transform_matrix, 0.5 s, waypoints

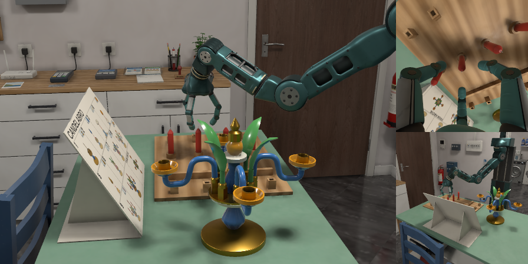R 578 -287 132, 0 0 -100, -51 86 0, 71, tips 0 -44 152, 38 22 152, -38 22 152. Base. Camera 675 1095 571, -7 -94 -32, -100 7 -1
matrix: -0.861 -0.509 0.000 0.578 -0.509 0.861 -0.001 -0.287 0.001 0.000 -1.000 0.132; gripper: 0.071; thumb: 0.000 -0.044 0.152; index: 0.038 0.022 0.152; middle: -0.038 0.022 0.152
base: 0.000 0.000 0.000

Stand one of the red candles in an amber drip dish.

matrix: -0.857 -0.515 -0.001 0.578 -0.515 0.857 -0.003 -0.287 0.003 -0.002 -1.000 0.111; gripper: 0.059; thumb: 0.000 -0.035 0.152; index: 0.030 0.017 0.152; middle: -0.030 0.017 0.152
